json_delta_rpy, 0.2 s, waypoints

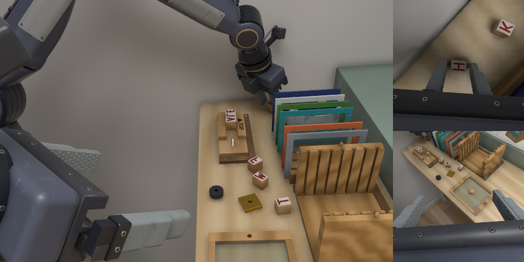R 377 -138 269, 53 58 -62, 72 -69 -4, 110. L 609 387 27, 29 22 -93, 60 -80 0, 37. Camera 451 -374 488, -3 82 -57, 100 -2 -8

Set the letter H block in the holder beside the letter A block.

{"right": {"position": {"x": 0.2, "y": -0.2, "z": -0.1}}, "left": {"position": {"x": 0.0, "y": -0.1, "z": -0.1}, "rotation": {"roll": -0.1, "pitch": -0.1, "yaw": 0.1}, "grip": 0.00}}
